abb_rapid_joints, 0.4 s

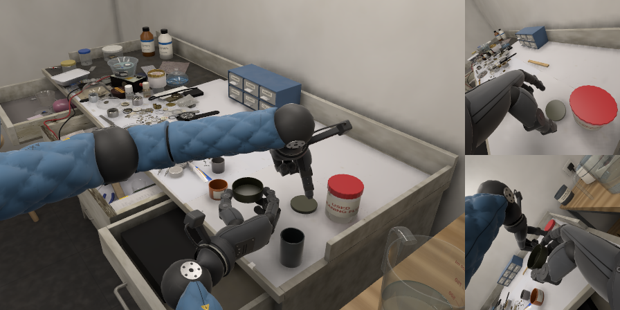R joints 53 -14 -73 74 -40 -58 172, 581 245 116, 54 84 0, 84 -53 -13, 47, tips 18 15 123, 27 84 125, 6 73 123, -15 74 121. L joints 83 23 -66 64 31 -92 104, 740 260 79, 23 -13 -96, -41 -91 3, 49, tips 17 -1 124, 28 -91 125, 6 -44 75, -13 -40 66. Torso joints 280. Camera 207 -216 567, 51 68 -52, 80 -60 -1
T_ROB_R: MoveAbsJ [52.7,-14.2,-73.3,74.3,-40.2,-57.6,171.8], vmax, fine, tool0;
T_ROB_R: g_MoveTo 46.5;
T_ROB_R: Set_thumb [17.5,15.2,123.4];
T_ROB_R: Set_index [26.9,83.6,124.6];
T_ROB_R: Set_middle [5.6,73.0,123.0];
T_ROB_R: Set_ring [-15.0,73.8,121.2];
T_ROB_L: MoveAbsJ [83.1,23.3,-66.3,64.4,31.4,-92.0,103.8], vmax, fine, tool0;
T_ROB_L: g_MoveTo 49.4;
T_ROB_L: Set_thumb [16.6,-1.4,123.8];
T_ROB_L: Set_index [27.6,-91.0,125.3];
T_ROB_L: Set_middle [5.6,-43.6,74.6];
T_ROB_L: Set_ring [-13.1,-40.0,66.5];
Set_torso [280.1];

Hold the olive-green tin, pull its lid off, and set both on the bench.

T_ROB_R: MoveAbsJ [52.7,-14.2,-73.2,74.4,-40.1,-57.7,171.7], vmax, fine, tool0;
T_ROB_R: g_MoveTo 31.9;
T_ROB_R: Set_thumb [20.4,32.1,120.5];
T_ROB_R: Set_index [25.8,68.1,122.8];
T_ROB_R: Set_middle [5.6,72.8,122.9];
T_ROB_R: Set_ring [-15.3,74.0,121.2];
T_ROB_L: MoveAbsJ [81.5,35.8,-62.2,94.4,35.5,-105.1,113.8], vmax, fine, tool0;
T_ROB_L: g_MoveTo 49.7;
T_ROB_L: Set_thumb [16.6,-1.1,123.7];
T_ROB_L: Set_index [27.3,-91.2,125.2];
T_ROB_L: Set_ring [-13.1,-40.0,66.6];
